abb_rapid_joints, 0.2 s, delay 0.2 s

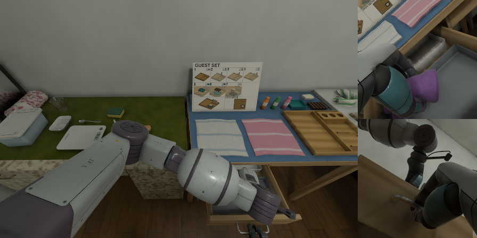R joints -6 50 -47 101 -123 -89 143, 290 -296 673, 97 1 -23, 23 -1 97, 0, tips 21 51 152, 29 64 154, 6 62 153. L joints 89 -1 -109 107 20 -91 104, 440 -288 714, 3 0 -100, -97 24 -3, 26, tips 21 -34 154, 30 -81 155, 6 -80 154. Torso joints 442. Base. Head 0 46. Camera 215 0 1398, 70 0 -72, 0 -100 0
T_ROB_R: MoveAbsJ [-6.0,50.3,-47.1,101.0,-123.1,-89.3,143.4], vmax, fine, tool0;
T_ROB_R: g_MoveTo 0.0;
T_ROB_R: Set_thumb [21.1,50.9,152.4];
T_ROB_R: Set_index [29.0,64.2,154.3];
T_ROB_R: Set_middle [6.1,61.6,152.7];
T_ROB_L: MoveAbsJ [89.2,-1.2,-109.4,107.4,20.2,-91.2,103.6], vmax, fine, tool0;
T_ROB_L: g_MoveTo 26.1;
T_ROB_L: Set_thumb [21.2,-34.1,153.6];
T_ROB_L: Set_index [30.1,-80.9,154.5];
T_ROB_L: Set_middle [5.6,-80.2,154.2];
Set_torso [441.9];
Set_base [0.0,0.0,0.0];
Set_head [-0.1,45.8];

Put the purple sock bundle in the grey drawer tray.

T_ROB_R: MoveAbsJ [-6.1,50.3,-47.1,101.0,-123.1,-89.3,143.3], vmax, fine, tool0;
T_ROB_R: g_MoveTo 0.3;
T_ROB_R: Set_thumb [23.4,65.7,147.3];
T_ROB_R: Set_index [29.3,52.8,149.7];
T_ROB_R: Set_middle [6.4,59.6,151.2];
T_ROB_L: MoveAbsJ [86.5,-1.0,-111.0,104.9,19.8,-88.4,103.7], vmax, fine, tool0;
T_ROB_L: g_MoveTo 23.3;
T_ROB_L: Set_thumb [21.4,-36.2,152.8];
T_ROB_L: Set_index [30.0,-79.1,154.0];
T_ROB_L: Set_middle [5.6,-79.0,153.9];
